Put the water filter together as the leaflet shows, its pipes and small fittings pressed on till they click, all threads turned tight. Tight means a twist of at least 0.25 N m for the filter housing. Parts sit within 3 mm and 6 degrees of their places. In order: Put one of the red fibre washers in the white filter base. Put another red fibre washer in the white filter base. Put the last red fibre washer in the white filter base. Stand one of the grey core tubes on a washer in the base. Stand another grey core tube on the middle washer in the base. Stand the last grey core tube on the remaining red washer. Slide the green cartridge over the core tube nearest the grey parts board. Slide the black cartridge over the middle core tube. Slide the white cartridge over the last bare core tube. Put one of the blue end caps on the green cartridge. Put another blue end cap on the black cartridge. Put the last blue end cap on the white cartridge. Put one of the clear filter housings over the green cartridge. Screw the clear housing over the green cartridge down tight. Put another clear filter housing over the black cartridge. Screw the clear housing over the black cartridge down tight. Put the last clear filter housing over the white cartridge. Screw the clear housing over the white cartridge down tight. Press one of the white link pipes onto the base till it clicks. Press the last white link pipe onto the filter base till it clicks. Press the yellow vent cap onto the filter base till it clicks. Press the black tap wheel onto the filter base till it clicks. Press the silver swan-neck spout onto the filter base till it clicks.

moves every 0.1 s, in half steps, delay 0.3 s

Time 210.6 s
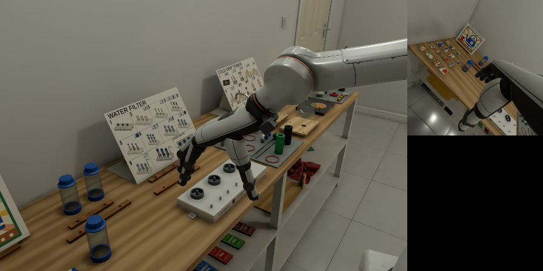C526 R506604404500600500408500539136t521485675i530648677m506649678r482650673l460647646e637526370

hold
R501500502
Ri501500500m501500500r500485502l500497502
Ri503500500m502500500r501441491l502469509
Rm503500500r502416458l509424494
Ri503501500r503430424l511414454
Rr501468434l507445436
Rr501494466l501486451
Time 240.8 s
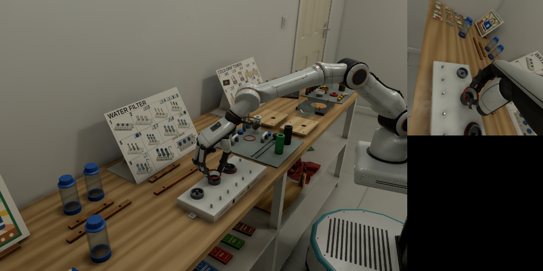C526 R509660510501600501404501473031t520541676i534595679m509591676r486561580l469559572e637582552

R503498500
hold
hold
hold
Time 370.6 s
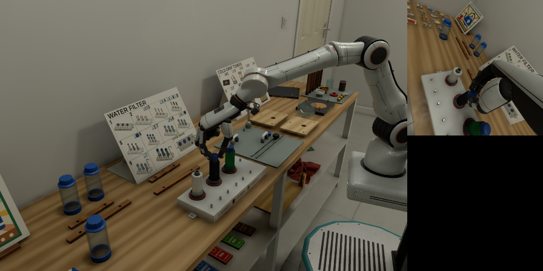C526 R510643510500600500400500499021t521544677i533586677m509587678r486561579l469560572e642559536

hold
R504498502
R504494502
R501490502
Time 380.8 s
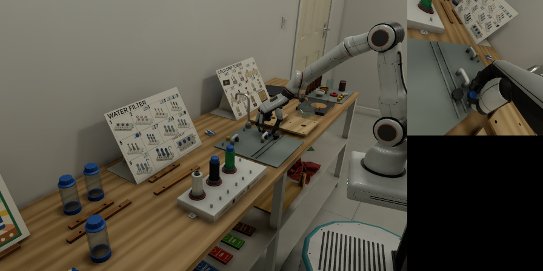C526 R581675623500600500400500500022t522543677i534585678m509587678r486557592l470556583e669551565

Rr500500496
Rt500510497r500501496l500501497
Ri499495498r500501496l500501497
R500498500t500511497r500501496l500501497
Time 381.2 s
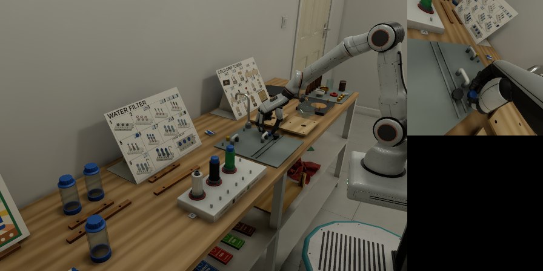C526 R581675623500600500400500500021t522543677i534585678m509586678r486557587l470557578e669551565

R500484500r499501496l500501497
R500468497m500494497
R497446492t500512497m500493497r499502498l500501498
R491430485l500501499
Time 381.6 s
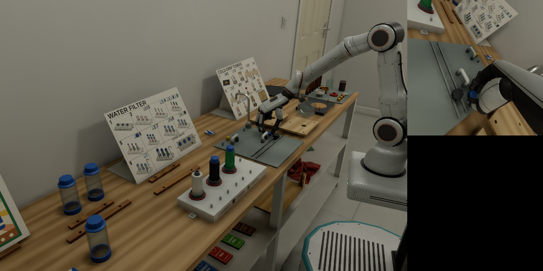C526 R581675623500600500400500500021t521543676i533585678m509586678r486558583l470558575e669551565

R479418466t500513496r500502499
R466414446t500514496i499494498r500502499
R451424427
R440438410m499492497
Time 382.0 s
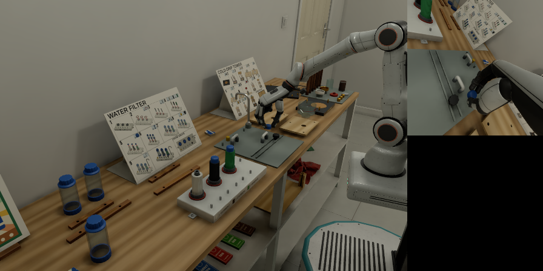C526 R579663620500600500400500500021t521543676i533585678m509586678r486559580l469559572e673549560

R437454402
R433464397
R433476397
R430480393
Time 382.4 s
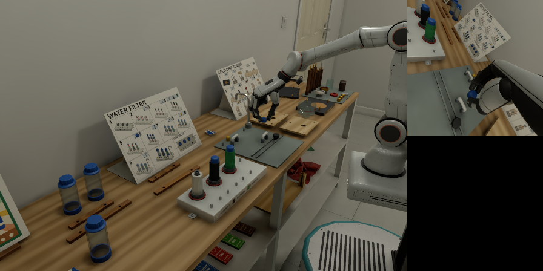C526 R568647603500600501400500500021t521544676i534585677m509586678r486561579l469560572e678547551

R431482394
R434484395
R432482393
R432484396
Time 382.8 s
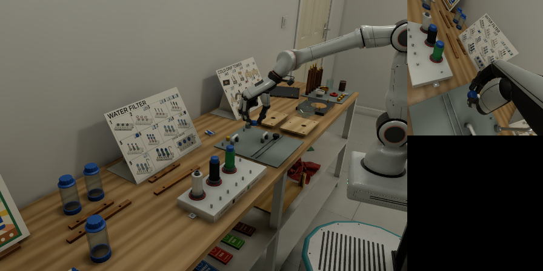C526 R554642580501600501400501500021t521544676i534585677m508586678r486561579l469560572e678547549

R430482393
R432484393
R434484395
R432482396
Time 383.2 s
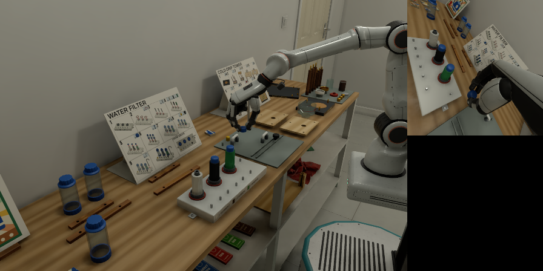C526 R539639557501600501400501500021t521544676i534585677m508586678r486561579l469560572e671548548

R433482397497498502500
R433482397
R433484397
R435484396i499495499
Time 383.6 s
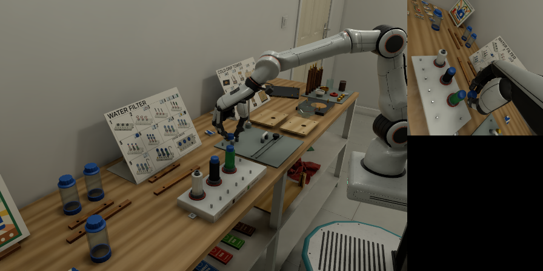C526 R524635533501600501400501500021t521544676i534585677m508586678r486561579l469560572e659551544

R436484401
R437484402
R443494410
R452506426
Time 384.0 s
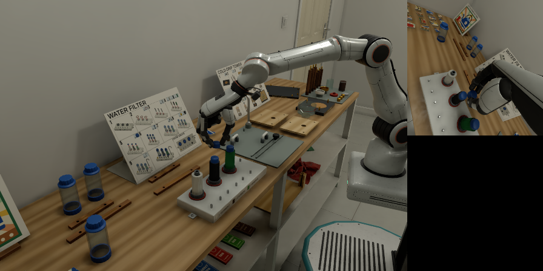C526 R509632510502600501400502499021t521544676i534585678m508586678r486561579l469560572e644558537

R467524447
R480538467
R492540486
R498530497
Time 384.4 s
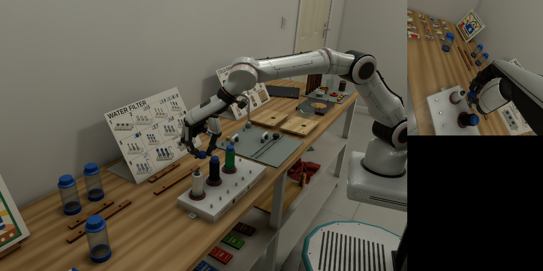C526 R497632492501600501400501499021t521544676i534585678m508586678r486561579l469560572e629570528

R501516502
hold
hold
hold
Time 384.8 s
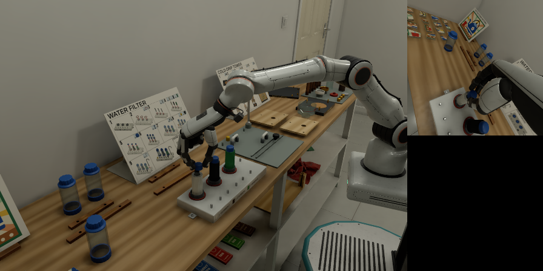C526 R495640488501600500400501499021t521544676i534585678m508586678r486561579l469560572e626573526

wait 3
R505498504
hold
R502496503t499513496
hold
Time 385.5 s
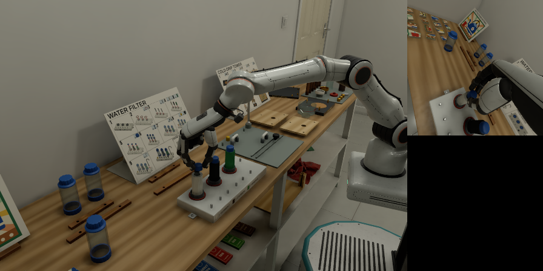C526 R495640488500600500400500499021t521544676i534585678m508586678r486561579l469560572e626573526

hold
hold
hold
hold
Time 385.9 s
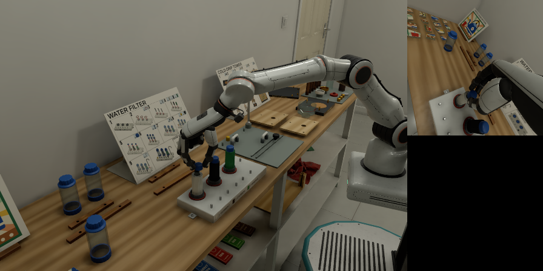C526 R495640489500600500400500499021t520544676i533585678m508586678r486561579l469560572e626573526

R503500500
R501504502
R498506501
R497506502
R498506501
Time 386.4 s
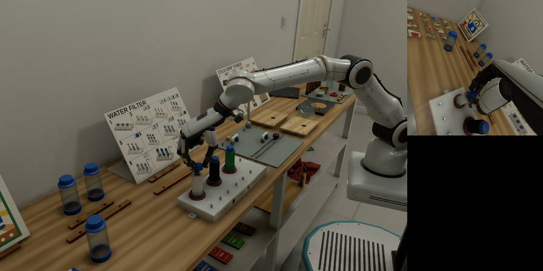C526 R495640489500600500400500499021t520544676i533585678m508586678r486561579l469560572e626573526

R500506503
R500506503
R501506504
R501506502t501513497m500491496
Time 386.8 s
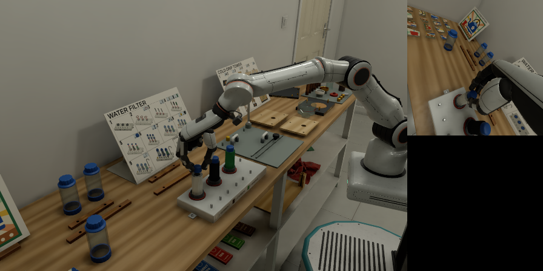C526 R494642489501600500400501499021t520544676i533585678m508586678r486561579l469560572e625574526

R501506502
R503508500
R504508502
R503504500
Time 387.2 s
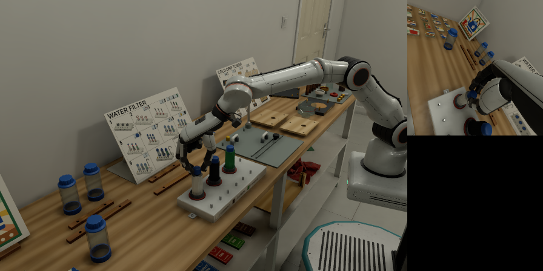C526 R494644489500600500400500499021t520543676i533585678m508586678r486561579l469560572e625574526

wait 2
Rt500507498i500498499m500496498
Rt500501500i500501500m500499500
Rt500499500m500501500
Rt500498500i500502500m500502500
Rt500498500i500502500m500502500
Rt500498500i500503500m500503500
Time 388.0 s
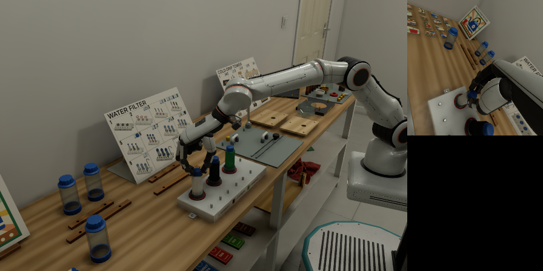C526 R494646489500600500400500499023t520542676i534585678m509586678r486561579l469560572e625574526

Rt501495500i500508500m500507500r500500504l501497503
Rt501497500r500499506l500498504
Rt501499500r500495507l501497508
Rr500497508l500499505
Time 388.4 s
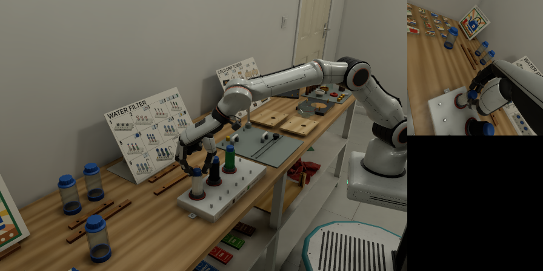C526 R494646489501600500400501499028t520540676i534588678m509590678r486561580l469560572e625575526

Rr500501505
Rr500501505l501500502
Rl501500502
Rl501500502
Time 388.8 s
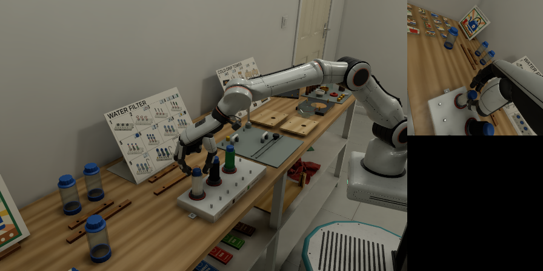C526 R494646489500600500400500499036t521538676i534595678m509595678r486557589l469556580e625574526

Rr500499502l500500503
R504492502
R504478502
R503464500
R503454500
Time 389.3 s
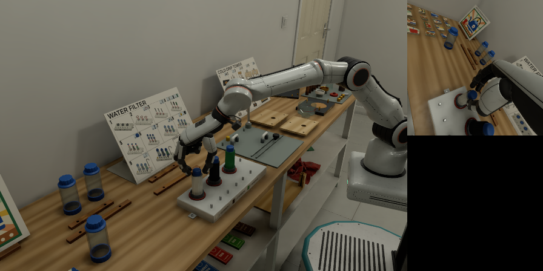C526 R494646489500600500400500499036t521538676i534595678m509595678r486558593l470556583e625574526

R503454500
R501456502
R501468502
R503484500
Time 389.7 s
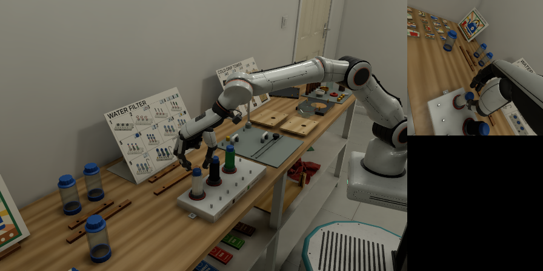C526 R494640489500600500400500499036t521538676i534595678m509595678r486557594l469556584e625574526

hold
hold
hold
B500502500
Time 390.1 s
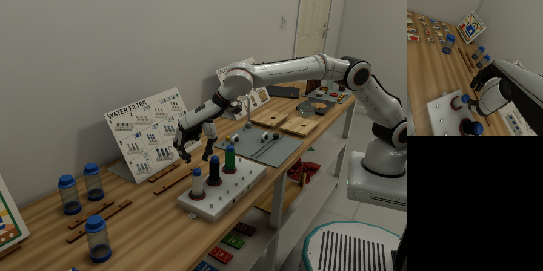C526 R494634489500600500400500499036t521538676i534595678m509595678r486557594l469556584e625574526

B502506500
B504513500
B506520500
B509527500
B511534500
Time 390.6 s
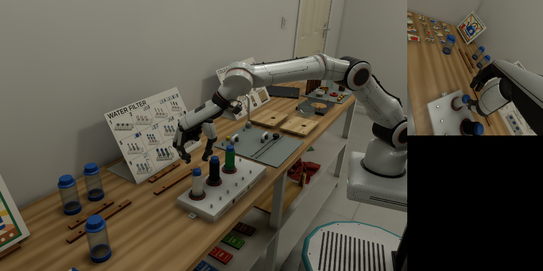C526 R493633488500600500400500499036t521538676i534595678m509595678r486557594l469556584e624574525

B512540500
B514545500
B515549501
B517555501
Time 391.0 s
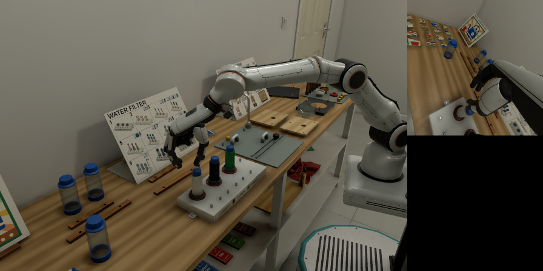C526 R485634479500600500400500499036t521538676i534595678m509595678r486557594l469556584e617574516

R503498500 B518558500
B519562500
B519564500
B520566500
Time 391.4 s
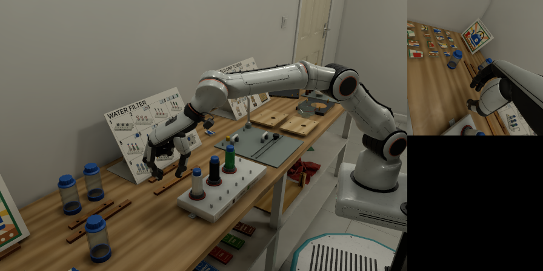C526 R471634462500600500400500499036t521538676i534595678m509595678r486557594l469556584e602574499

B521568500
B521568500
B521568500
B521568501
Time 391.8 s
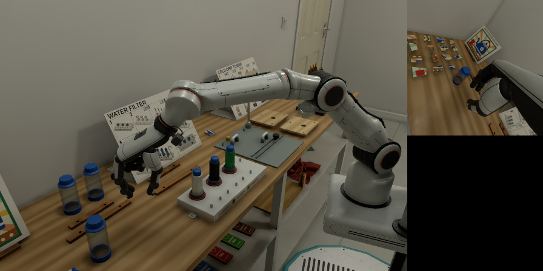C526 R452633440500600500400500499036t521538676i534595678m509595678r486557594l469556584e583574476

B521566501
B520564500
B519560500
B517557500
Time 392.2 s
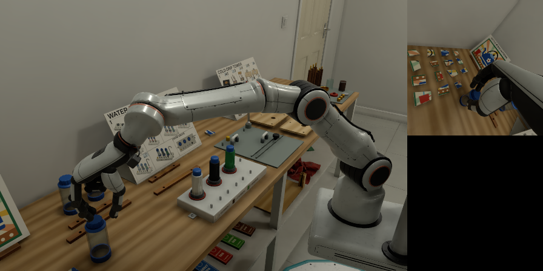C526 R432634415500600500400500499036t521538676i534595678m509595678r486557594l469556584e563574453

B516554500
B514547500
B513542500
B512537500
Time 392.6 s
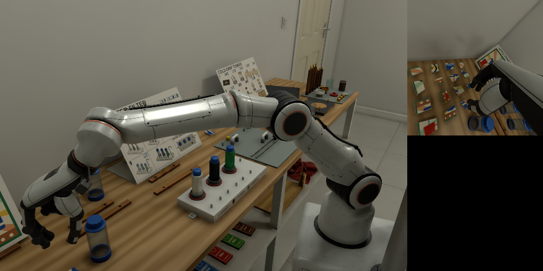C526 R411634392500600500400500499036t521538676i534595678m509595678r486557594l469556584e541574427

B510532501
B507524501
B505517500
B503510500
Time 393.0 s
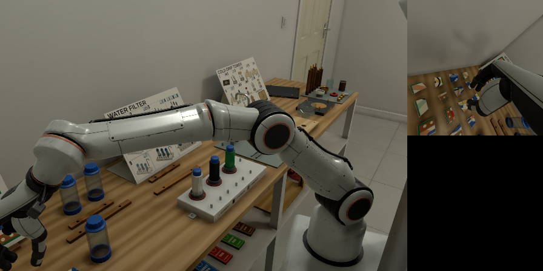C526 R401633379500600500400500499036t521538676i534595678m509595678r486557594l469556584e532574416

hold
hold
hold
hold
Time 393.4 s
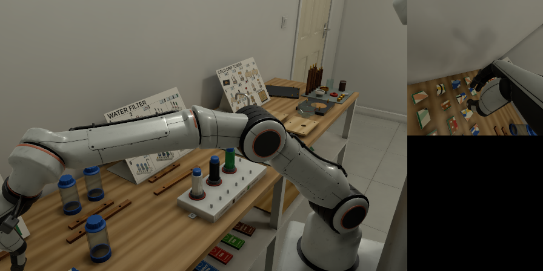C526 R395634372501600500400501499036t521538676i534595678m509595678r486557594l469556584e526574409

R504496502t500499500i500501500m500501500
R507480509t500493500i500507500m500507500
R513464523t500488500i500513500m500512500
R527470548t500487500i500513500m500513500
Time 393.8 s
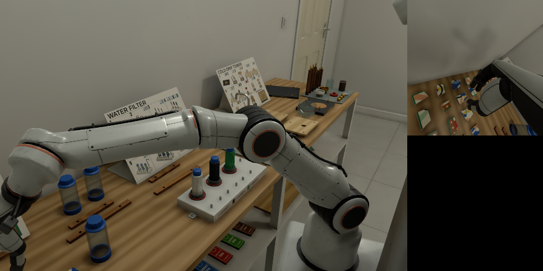C526 R395634372500600500400500499036t521538676i534595678m509595678r486557594l469556584e526574409

R539488571
R550500590
R556504601
R559508606
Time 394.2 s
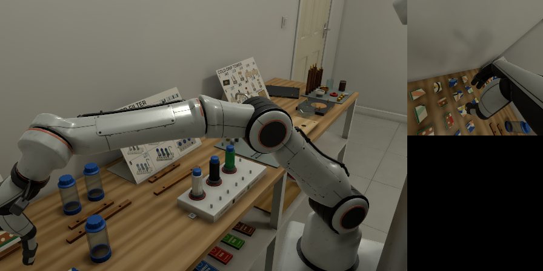C526 R399629379500600500400500499061t521526676i534608678m509608678r486557594l469556584e530570412

R559510606
R557510603
R553508598
R547508587502502499500
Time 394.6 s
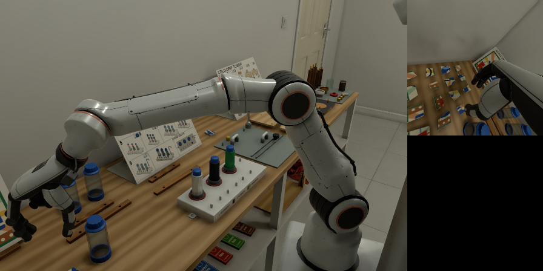C526 R410631401499600500400499499065t521523676i534610678m509610678r486557594l469556584e544559421

R542512577
R531522557
R523532540
R513536520
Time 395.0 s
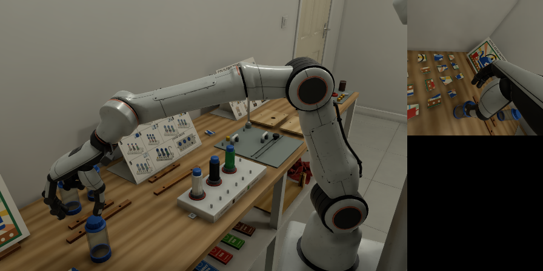C526 R421633422499600500400499499065t521523676i534610678m509610678r486557594l469556584e555553428

R506530508
R503516500
hold
hold
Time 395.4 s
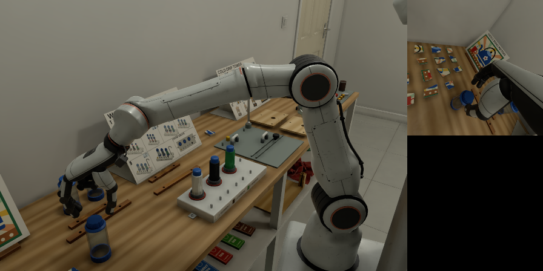C526 R424640429500600500400500499065t521523676i534610678m509610678r486557594l469556584e558552430

hold
hold
R501514504
R498534507
R499546506
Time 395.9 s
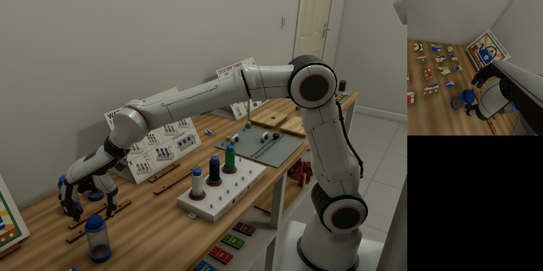C526 R424642429500600500400500499065t521523676i534610678m509610678r486557594l469556584e557552430

R502546503
R506540501
R503528500
R503510500
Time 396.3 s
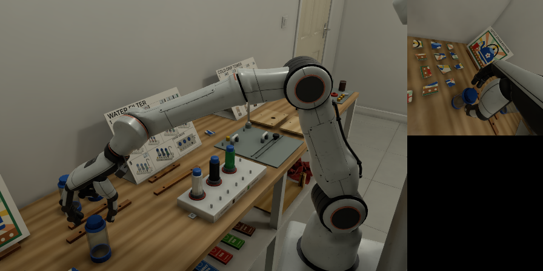C526 R424648430500600500400500499065t521523676i534610678m509610678r486557594l469556584e555553430

R503502500
hold
hold
Rt500506500i500495500m500495500
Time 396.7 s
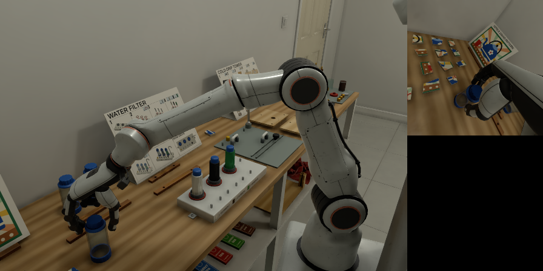C526 R424655430500600500400500499065t521523676i534610678m509610678r486557594l469556584e553554430

hold
hold
Rt500504500i500496500m500496500
Rt500503500i500496500m500496500
Rt500503500i500496500m500496500
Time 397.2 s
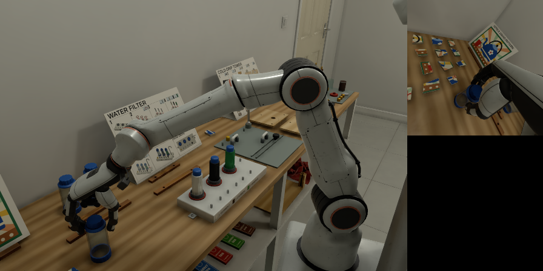C526 R424655430500600500400500499056t521528676i534605678m509606678r486557594l469556584e553554430

Rt500498500i500501500m501500500
Rt501509498i499496499m500497499r500500498l501500499
Rt502520496i499491498m500492497r500500496l501500496
Rt502528493i499487497m499488496r500500496
Rt502526494r500500496l501501496
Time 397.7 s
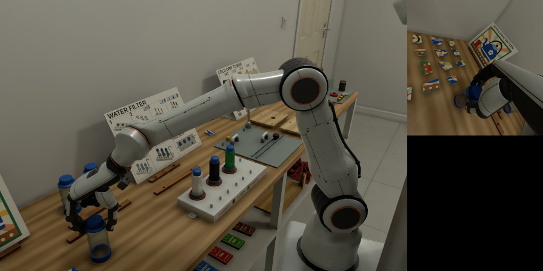C526 R424655430500600500400500499053t521529677i534603678m509603678r486557594l469556584e553554430

Ri498486497m500487496r500500496l501501497
Rr500500496l501501497
Rr500501496l500501497
Rm499488497r500501496l500501497
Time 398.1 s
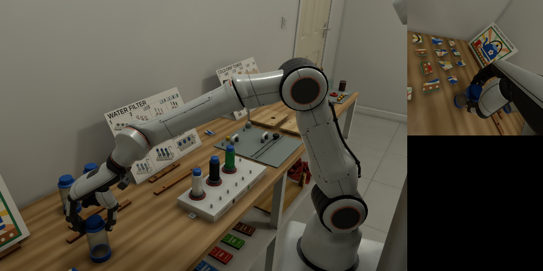C526 R424655430500600500400500499048t521533676i534602678m509602677r486557589l470557580e553554430

R503490500
R503478500r499501496l500501497
R504462502
R506446505
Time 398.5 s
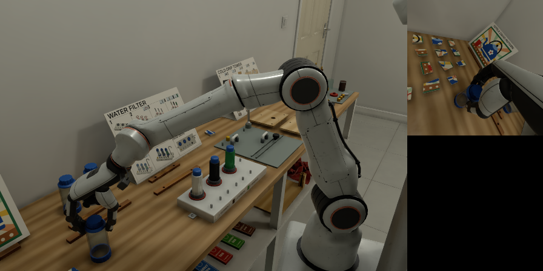C526 R424655430500600500400500499048t521532676i534602677m509601677r487557584l470558576e553554430

R517428515r500502498l500501499
R530414530500498500500
R550414548499496498500
R568422569499494498500r499502499
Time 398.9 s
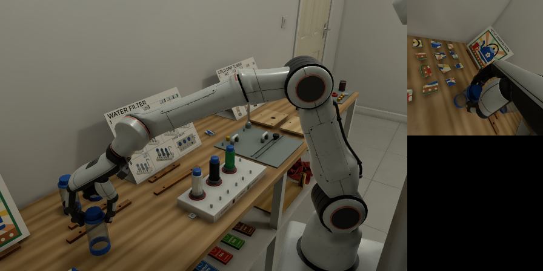C526 R425646430500600500400500499048t521532676i534602677m508601677r486558581l469559573e556553430

R582438580499492498500
R590450587500490497500
R593462590500490497500
R595470593500490497500
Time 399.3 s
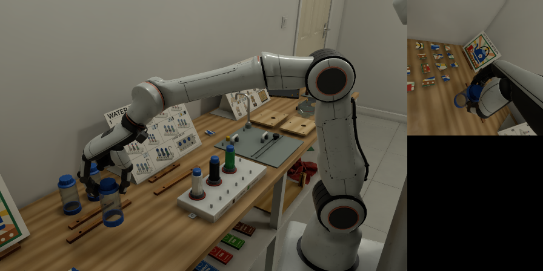C526 R436629442499600500400499496048t521532676i533602677m508601677r486561580l469560573e567549431

R595472593500490497500
R597474592500488497500
R597474592499488496500
R594474592499488496500
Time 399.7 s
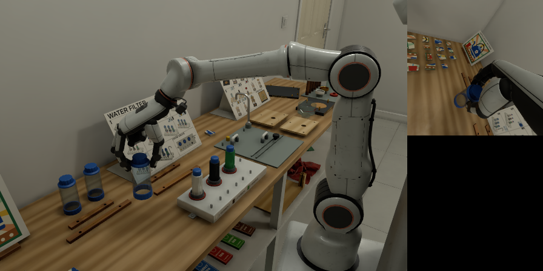C526 R455621461499600500401499488048t521532676i533602677m508601677r485561579l469560573e581547431

R594472592501488494500
R597472592501488494500
R593474590501488494500
R595476593501488494500
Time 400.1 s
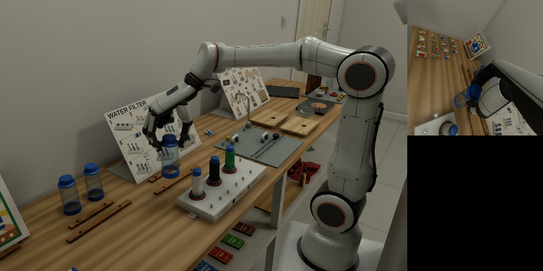C526 R478614483498600500402498478048t521532676i533602677m508601677r485561579l469560573e587547429

R593476590499490496500
R594474592499490496500
R593474590499490496500t501525494
R594478589499490496500
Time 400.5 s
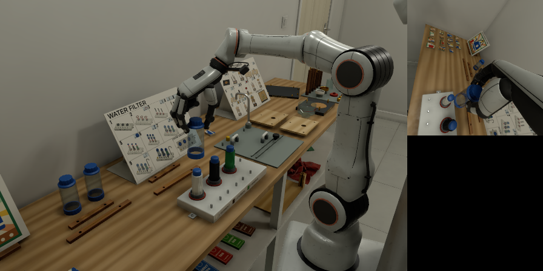C526 R495609501498600500404498470048t521532676i533602677m508601677r485561579l469560573e586547431

R585492581499492496500
R578508574501494494500
R561528559
R539546538499498496500
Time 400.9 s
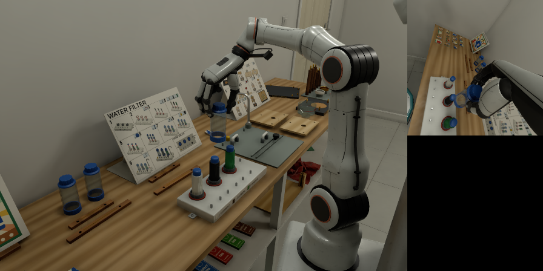C526 R514604520498600500407498464048t521532676i533602677m508601677r485561579l469560573e583548440

R521550517
R509544505
R503526500
hold
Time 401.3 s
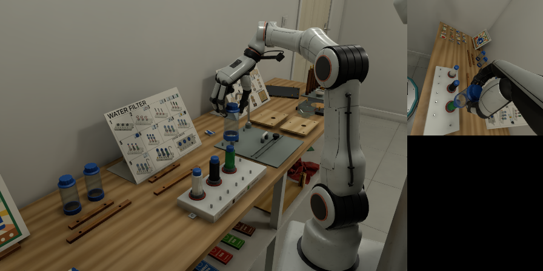C526 R525611531499600499408499461048t521532676i533602677m508601677r485561579l469560573e582549450

R500500500
hold
hold
hold
